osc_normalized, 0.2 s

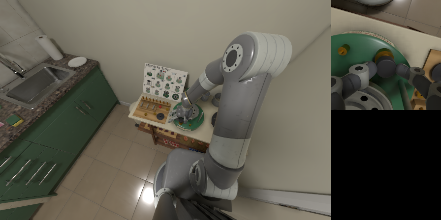R 437 143 930, 0 4 -100, -11 99 4, 28, tips 0 -26 175, 30 95 176, 0 25 177, -30 95 176. Base. Camera 8 173 1710, 53 12 -84, 23 -97 0

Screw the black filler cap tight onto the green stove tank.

[0.003, -0.005, -0.007, 0.031, 0.007, 0.000, 0.83, 0.000, 0.000, 0.000, 0.000, 0.000, 0.000, 0.000, 0.000, 0.000, 0.000, 0.000, 0.000, 0.000, 0.000, 0.000]
